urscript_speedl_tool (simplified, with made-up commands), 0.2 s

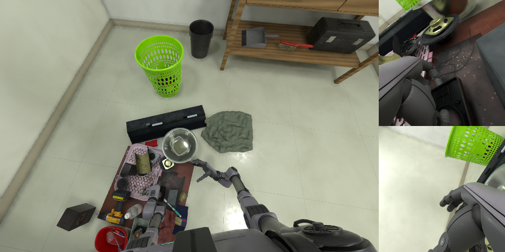R 40 825 24, -91 -33 -26, -28 4 96, 94, tips 15 -8 124, 25 101 125, 5 101 125, -16 101 122, -39 99 105. L -226 1099 -98, 6 100 2, 10 1 -100, 22, tips 14 -21 109, 23 -72 109, 5 -44 67, -12 -41 58, -27 -37 54. Base. Head -9 69. Camera 1104, 0 93 36, 100 0 0

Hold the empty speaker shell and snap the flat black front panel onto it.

right: speedl(in_tool([0.000, 0.000, 0.000, 0.00, 0.00, 0.00]), a=5)
right: rq_move(4)
right: set_thumb([0.000, 0.000, 0.000])
right: set_index([0.000, 0.000, 0.000])
right: set_middle([0.000, 0.000, 0.000])
right: set_ring([0.000, 0.000, 0.000])
right: set_little([0.000, 0.000, 0.000])
left: speedl(in_tool([0.001, 0.000, -0.005, 0.00, 0.00, 0.00]), a=5)
left: rq_move(234)
left: set_thumb([0.000, 0.000, 0.000])
left: set_index([0.000, 0.000, 0.000])
left: set_middle([0.000, 0.000, -0.009])
left: set_ring([0.000, -0.001, -0.009])
left: set_little([0.000, -0.005, -0.006])
set_base([0.000, 0.000, 0.00])
set_head([0.00, 0.00])
